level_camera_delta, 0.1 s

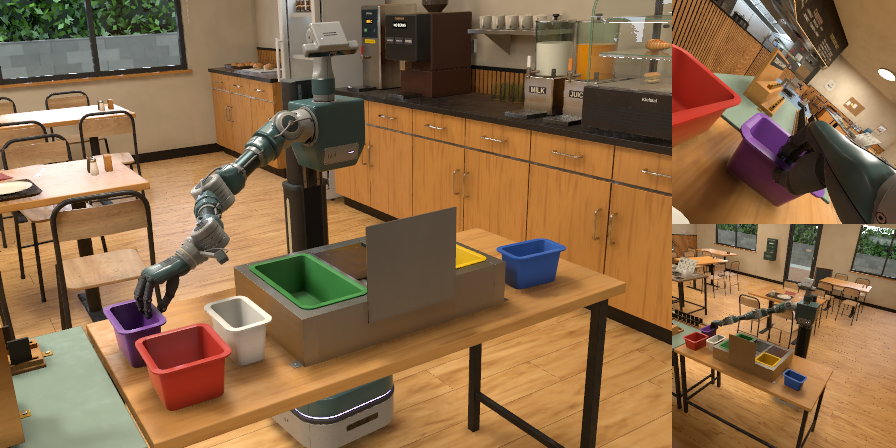R -447 662 1448, -31 92 -24, -72 -39 -57, 5, tips 15 34 125, 22 56 126, 4 53 126, -12 53 122, -27 54 110. Base. Camera 756, -1 31 95, 100 4 0

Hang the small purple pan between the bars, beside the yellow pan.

R500500500500500500495t501517495i499490497m500499498r500494500l500496499 B500500500
